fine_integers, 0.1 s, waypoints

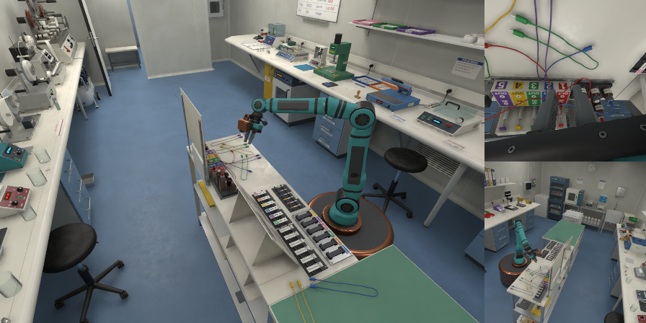R 619 -351 170, 43 20 -88, -43 90 0, 24. Camera 1104 882 981, -28 -76 -59, -94 35 -1
61935,-35135,17024,-5826,25939,1457,2420

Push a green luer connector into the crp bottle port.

59960,-38822,17932,-7156,27326,1153,2420
